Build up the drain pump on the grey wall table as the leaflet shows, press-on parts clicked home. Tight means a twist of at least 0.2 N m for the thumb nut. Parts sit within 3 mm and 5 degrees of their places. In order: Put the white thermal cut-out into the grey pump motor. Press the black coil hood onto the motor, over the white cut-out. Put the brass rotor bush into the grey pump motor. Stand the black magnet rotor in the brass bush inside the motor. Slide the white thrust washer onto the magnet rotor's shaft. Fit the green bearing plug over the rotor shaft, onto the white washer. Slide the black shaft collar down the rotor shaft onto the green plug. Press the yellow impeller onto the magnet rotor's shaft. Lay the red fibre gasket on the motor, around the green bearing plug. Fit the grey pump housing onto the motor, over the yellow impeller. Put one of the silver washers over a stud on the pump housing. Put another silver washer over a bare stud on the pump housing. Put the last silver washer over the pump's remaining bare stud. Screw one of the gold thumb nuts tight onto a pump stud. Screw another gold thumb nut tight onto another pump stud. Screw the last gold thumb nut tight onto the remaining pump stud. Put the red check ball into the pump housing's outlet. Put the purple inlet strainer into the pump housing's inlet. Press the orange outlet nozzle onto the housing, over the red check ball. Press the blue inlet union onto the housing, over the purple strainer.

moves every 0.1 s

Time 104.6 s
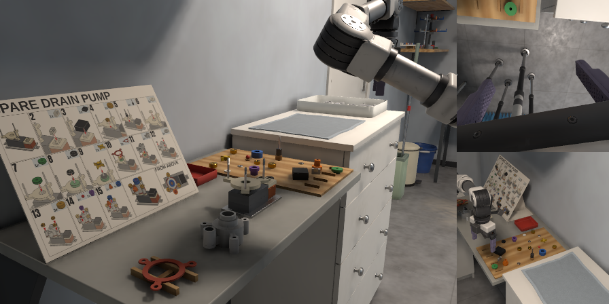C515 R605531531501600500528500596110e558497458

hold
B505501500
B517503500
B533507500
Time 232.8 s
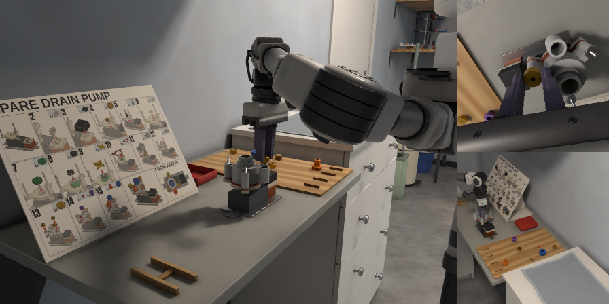C515 R521562471500600500425500434023e538518384

R499502500499563500500e500500500
R499502500499563500500e499503500
R499502500499562500500e501498499
R499502500499562500500e499502500
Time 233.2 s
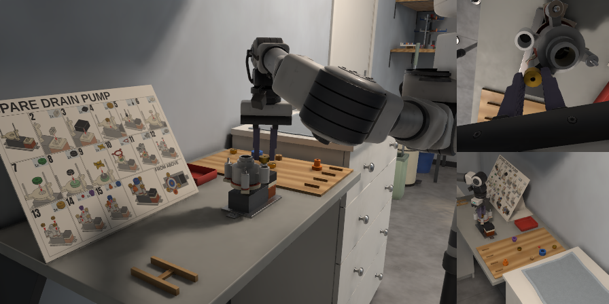C515 R521562471500600500401500517023e538518384

R500502500499562500500e500498501
R500502500499563500500e499502501
R500502500499563499500e501497499
R500502500499563499500e499502500
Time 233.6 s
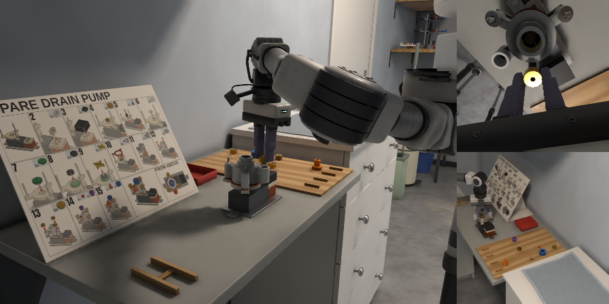C515 R521562471500600500451500587023e538518384

R500502500499562499500e500498500
R500502500499562500500e498504501
R500502500499562500500e500499500
R500502500499563500500e499501501
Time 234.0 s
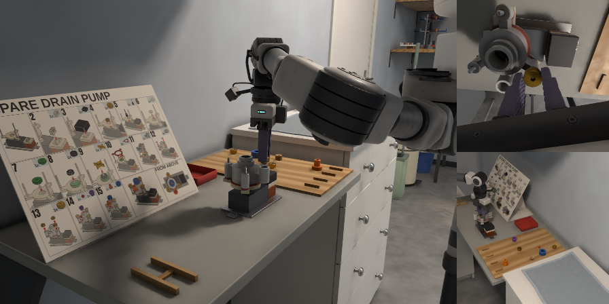C515 R521562471500600500537500593023e538519384

R500502500499563500500
R500502500499558500510
R500502500499537500505
R500502500499515500500
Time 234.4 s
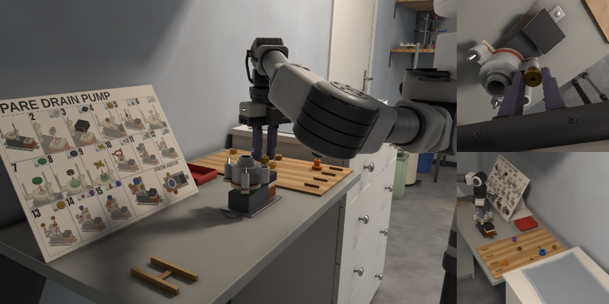C515 R521562471500600500589500545023e536524384

hold
hold
R500500500500500500500
R500499500500496500500
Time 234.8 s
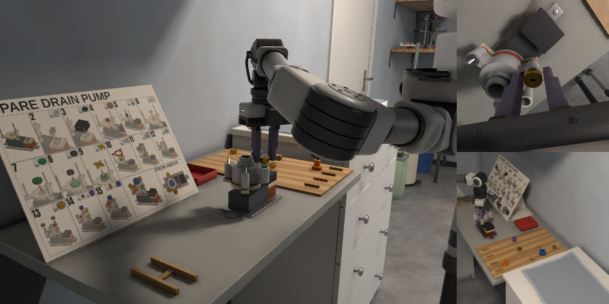C515 R521563471500600499592500539028e536524385

R500495500500475500500
R499492500500453500500
R500494500501441500500e511471497
R500498500501438500500e513470497
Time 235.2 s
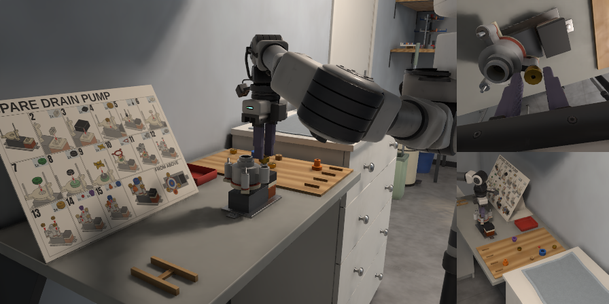C515 R521560471500600500557500582028e539517384

R500499500500438500500
R500500500500438500500
R500500500501438500500e508485499
R500500499501438501500e506491499
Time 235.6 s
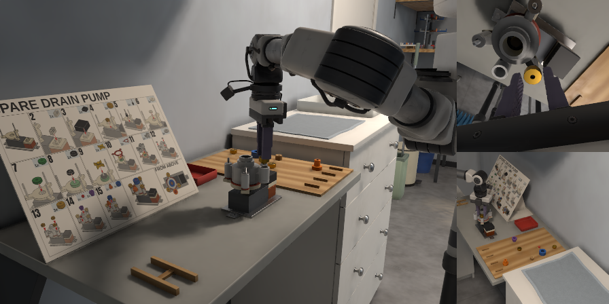C515 R521560471500600500471500596028e543506384

R500500500500438500500e500500500
R500500500500438500500e500499500
R500499500501438500500e500501500
R500499500500438501500e500500499
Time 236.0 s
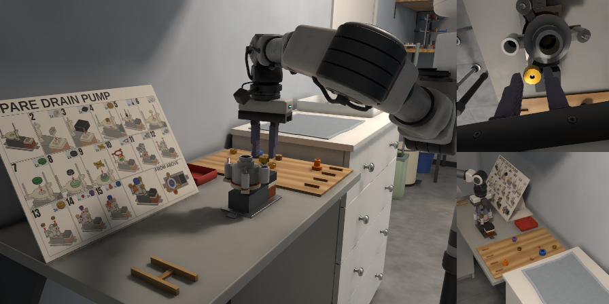C515 R521560471500600500407500537028e543505384

R500500500500438501500e501497500
R500500500500438500500e500500500
R501500500501438500500e500503499
R500500500501438500500e500502500
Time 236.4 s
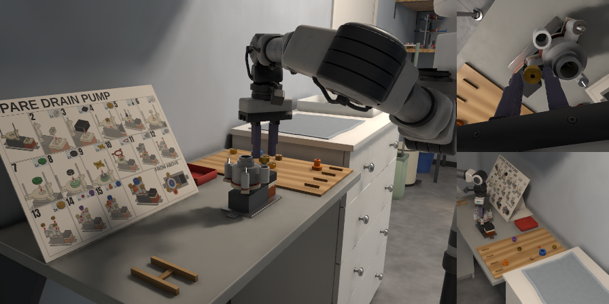C515 R521560471500600500413500450028e543506384

R500500500500438501500e499501500
R500499500500438500500e501497501
R500500500500438500500e500500500
R500500500500438500500e501498500
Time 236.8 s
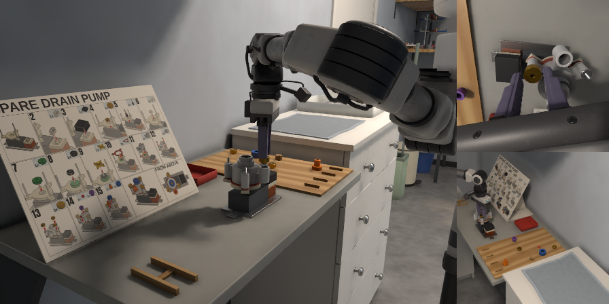C515 R521560471500600500485500401028e544505384

R500500500500438501500e500499500
R500499500500438501500e498504500
R500500500500438500500e501498500
R500501500501438500500e501499500
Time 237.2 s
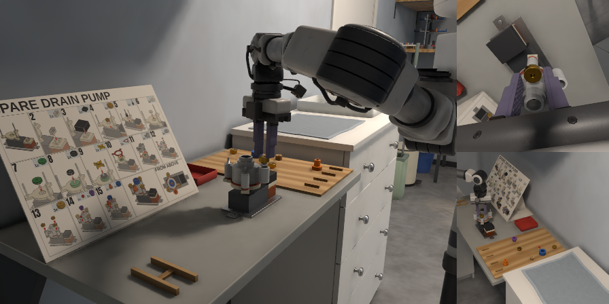C515 R521560471500600500568500426028e544505384

R500504500500438500500e503493500
R500507500500442500500e506486502
R500506500500463500500e506486502
R500502500500486500500e503495500
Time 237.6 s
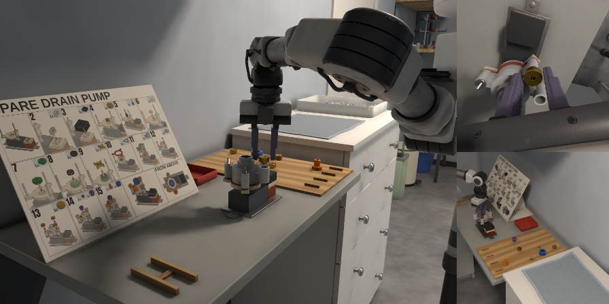C515 R521562471500600499600500490028e546501384

hold
R500500500500500500500
hold
R500500500500500500486
hold
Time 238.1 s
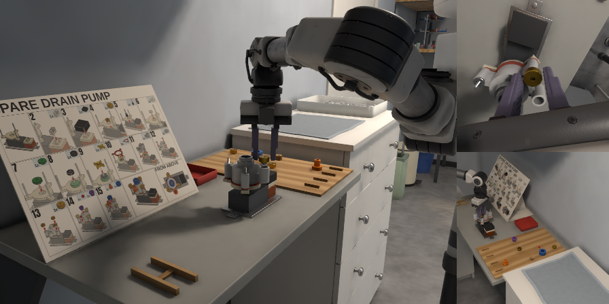C515 R521562471500600500600500495028e546501384

hold
hold
hold
hold
R500500500500504500500
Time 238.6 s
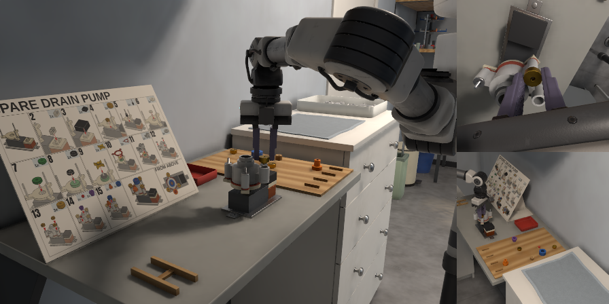C515 R521562471500600500600500495023e546501384

R500500500500525500500
R500500500500548500500
R500500500500560500500e487529497
R500500500500561500500
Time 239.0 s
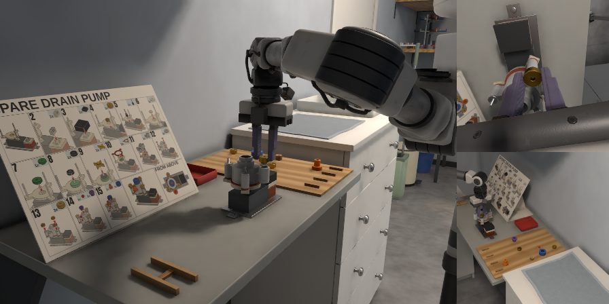C515 R521562471500600499582500442023e542508383

R499500500500562500500
R499500500500562500500
R499500500500562500500e496512500
R499500500500562500500
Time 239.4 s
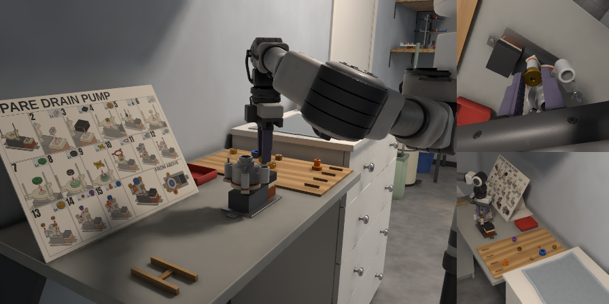C515 R521562471500600500506500400023e539517384

R499500500499562500500e500499500
R499500500499562500500e499500501
R499500500500562500500e502495500
R499500500500562500500
